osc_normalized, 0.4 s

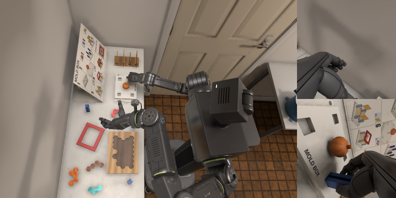R 309 -515 55, -8 -60 -80, 100 -8 -5, 16, tips 14 23 104, 20 52 106, 5 52 105, -9 36 46, -18 35 42. L 477 -92 569, 36 -78 -52, -77 -56 31, 81, tips 13 10 103, 18 -89 104, 3 -90 105, -11 -90 102, -24 -88 86. Base. Camera 487 236 1432, -17 -39 -91, -98 14 13

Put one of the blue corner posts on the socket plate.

[0.001, 0.001, 0.008, 0.000, 0.000, 0.000, 0.62, -0.010, -0.148, 0.050, 0.013, 0.083, 0.031, 0.005, 0.057, 0.026, 0.000, 0.000, 0.000, 0.000, 0.000, 0.000, 0.000, 0.002, 0.000, 0.000, 0.000, 0.000, -1.00, 0.000, 0.000, 0.000, 0.000, 0.000, 0.000, 0.000, 0.000, 0.000, 0.000, 0.000, 0.000, 0.000, 0.000, 0.000, 0.000, 0.000, 0.000]
